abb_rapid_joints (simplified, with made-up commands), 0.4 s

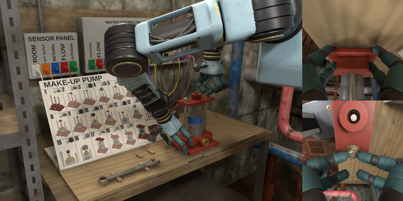R joints 86 47 -98 126 -99 83 -88, 359 -125 200, 0 0 -100, 98 -21 0, 13, tips 19 -14 109, 19 15 109, -19 14 108, -19 -14 109. L joints 75 31 -118 92 -73 32 31, 394 15 43, -12 -53 -84, 97 -23 0, 73, tips 19 45 131, 19 -45 131, -19 -38 132, -19 37 133. Torso joints 794. Base. Camera -110 757 464, 63 -73 -28, -76 -65 0
T_ROB_R: MoveAbsJ [85.6,46.9,-97.7,126.1,-98.8,82.9,-88.2], v10, fine, tool0;
T_ROB_R: g_MoveTo 12.5;
T_ROB_R: Set_thumb [18.6,-14.2,108.9];
T_ROB_R: Set_index [18.6,14.5,108.7];
T_ROB_R: Set_middle [-18.6,13.9,108.4];
T_ROB_R: Set_ring [-18.6,-14.0,108.5];
T_ROB_L: MoveAbsJ [75.0,30.8,-117.6,91.8,-72.6,32.3,30.7], v10, fine, tool0;
T_ROB_L: g_MoveTo 73.1;
T_ROB_L: Set_thumb [18.7,44.7,131.4];
T_ROB_L: Set_index [18.6,-44.7,130.8];
T_ROB_L: Set_middle [-18.6,-37.5,132.3];
T_ROB_L: Set_ring [-18.6,37.3,132.5];
Set_torso [793.6];
Set_base [0.0,0.0,0.0];

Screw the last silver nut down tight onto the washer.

T_ROB_R: MoveAbsJ [88.8,44.1,-100.0,121.7,-96.6,81.1,-153.9], v50, fine, tool0;
T_ROB_R: Set_thumb [18.6,-14.2,109.4];
T_ROB_R: Set_index [18.6,14.4,109.0];
T_ROB_R: Set_middle [-18.6,14.5,109.2];
T_ROB_R: Set_ring [-18.6,-13.9,108.2];
T_ROB_L: MoveAbsJ [75.3,30.8,-117.7,92.0,-72.7,32.4,31.0], v10, fine, tool0;
T_ROB_L: g_MoveTo 73.3;
T_ROB_L: Set_thumb [19.0,44.6,131.3];
T_ROB_L: Set_index [18.6,-45.0,130.8];
T_ROB_L: Set_middle [-18.6,-18.8,129.9];
T_ROB_L: Set_ring [-18.6,17.8,130.0];
Set_torso [791.7];
Set_base [-0.1,0.0,0.0];
